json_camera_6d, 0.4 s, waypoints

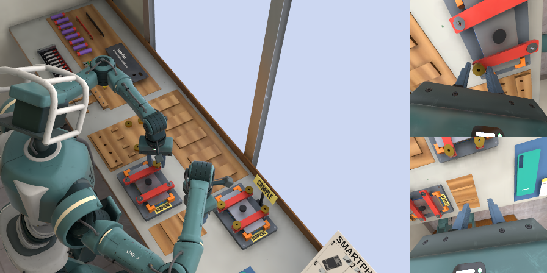R -20 232 1597, -5 64 76, 54 66 -52, 40. L -169 92 1863, -5 64 77, -100 -6 -1, 34. Base. Camera 1545, 5 -64 -77
{"right": {"position": [-0.020, 0.232, 1.597], "rotation": [0.843, -0.385, 0.377, 0.536, 0.662, -0.523], "gripper": 0.040}, "left": {"position": [-0.169, 0.092, 1.863], "rotation": [-0.037, 0.764, -0.644, -0.998, -0.059, -0.012], "gripper": 0.034}, "base": [0.000, 0.000, 0.000]}

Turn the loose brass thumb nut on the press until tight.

{"right": {"position": [-0.021, 0.231, 1.597], "rotation": [0.845, -0.378, 0.377, 0.531, 0.665, -0.525], "gripper": 0.040}, "left": {"position": [-0.169, 0.092, 1.863], "rotation": [0.790, 0.493, -0.363, -0.610, 0.586, -0.533], "gripper": 0.034}, "base": [0.000, 0.001, 0.000]}
